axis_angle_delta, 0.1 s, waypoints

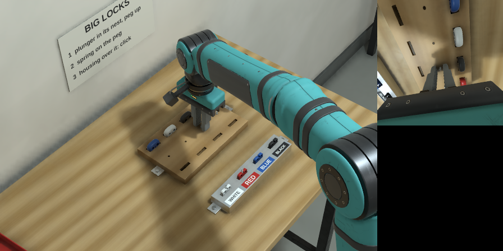R 746 20 36, 0 0 -100, 92 40 0, 16. Camera -210 479 1141, 63 -28 -72, -43 -90 -3

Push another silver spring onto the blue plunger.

position: 0.0 0.0 0.0; rotation: 0.19 -0.72 0.67 0.3; gripper: 0.0
